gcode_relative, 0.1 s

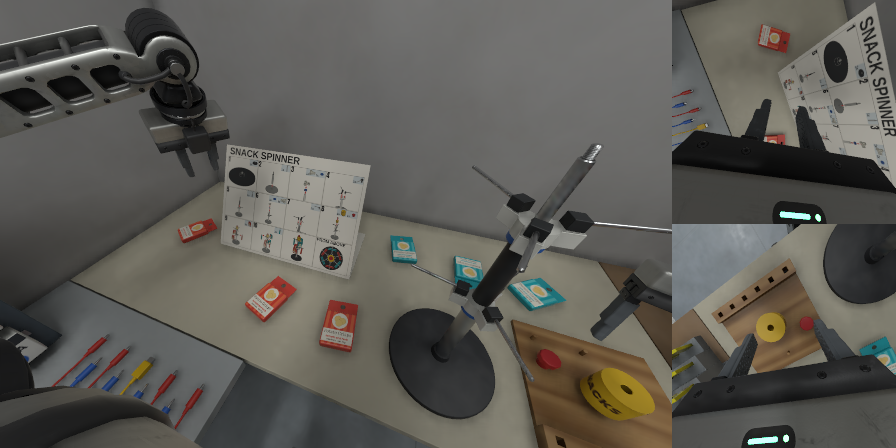R 389 -339 163, -29 10 -95, 33 94 0, 80. L 424 427 303, 21 37 -91, 87 -50 0, 36. Base. Head 20 40. Camera 120 29 505, 72 26 -64, 34 -94 0

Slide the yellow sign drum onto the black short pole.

T1 G91 G1 X-4.4 Y-8.1 Z-14.3 A0.3 B0.6 C-1.7 S79.7
